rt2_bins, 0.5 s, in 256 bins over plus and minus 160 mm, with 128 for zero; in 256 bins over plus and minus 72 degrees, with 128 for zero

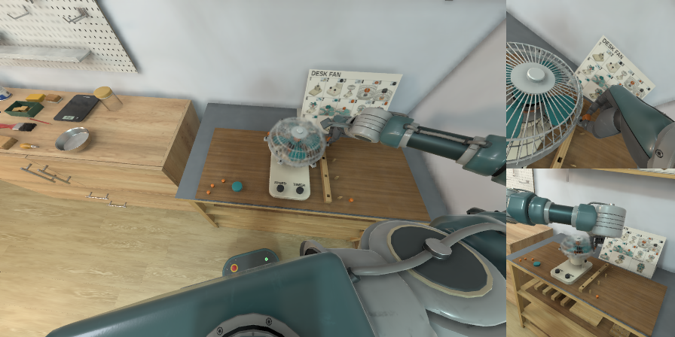R 460 -412 214, 6 -3 -100, 93 -35 6, 2, tips 15 34 125, 16 58 125, 7 45 62, -10 43 56, -22 41 51. Base. Head -14 60. Camera 116 -22 724, 48 -11 -87, -23 -97 0

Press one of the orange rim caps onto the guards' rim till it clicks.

0 128 128 117 128 128 128 255 128 128 128 128 128 128 128 128 128 128 128 128 128 128 128 128 128 128 128 128
